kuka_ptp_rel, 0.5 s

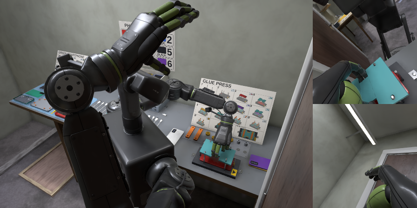R joints 52 139 51 93 -55 73 -139, 56 -199 771, 91 15 -39, 39 4 92, 96, tips 15 -12 123, 21 106 124, 4 106 125, -13 107 122, -28 104 102. L joints 89 14 -101 68 132 -82 -100, 441 5 91, 0 -2 -100, 84 54 -1, 53, tips 15 -11 125, 24 -79 125, 7 -79 126, -10 -41 59, -22 -41 53. Torso joints 452. Base. Camera -182 -570 920, 38 74 -55, 87 -48 -4

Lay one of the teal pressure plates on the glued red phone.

R: PTP_REL {A1 -0.50, A2 0.45, A3 0.11, A4 -1.00, A5 0.11, A6 0.05, A7 -0.49}
L: PTP_REL {A1 -3.89, A2 -1.13, A3 -1.49, A4 -2.58, A5 -1.81, A6 2.27, A7 -2.86}
L: GRIP(37.4)
SET_torso({t1 -4.0})
